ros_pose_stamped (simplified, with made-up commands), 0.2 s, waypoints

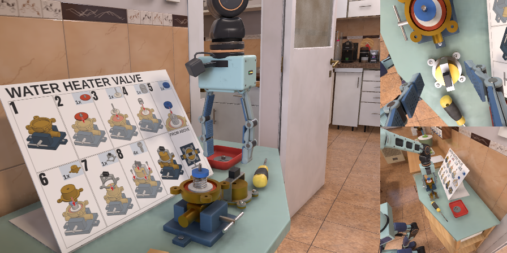R 456 130 961, 0 0 -100, 99 -13 0, 73. Base. Camera 240 718 1157, 44 -87 -23, -90 -44 -3
pose: {position: {x: 0.4560, y: 0.1297, z: 0.9605}, orientation: {x: 0.751, y: 0.660, z: -0.001, w: 0.000}}
gripper: {position: 0.0727}
base: {forward: 0.0000, left: 0.0000, turn_left: 0.000}

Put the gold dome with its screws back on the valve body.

pose: {position: {x: 0.4528, y: 0.1082, z: 0.9502}, orientation: {x: 0.752, y: 0.660, z: -0.002, w: 0.002}}
base: {forward: -0.0001, left: 0.0000, turn_left: 0.000}
